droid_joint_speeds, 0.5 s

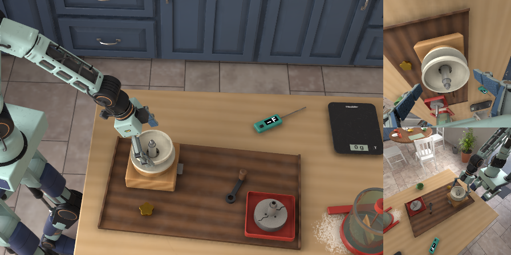R joints -43 6 -32 126 10 25 -8, 490 104 1066, 41 10 -91, -21 98 1, 138. Torso joints 393. Camera 828 -855 2551, -13 57 -81, 97 25 2

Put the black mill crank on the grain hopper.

[-0.01, 0.36, -0.09, -0.50, 0.19, 0.22, 0.09, 0.31, 0.000]
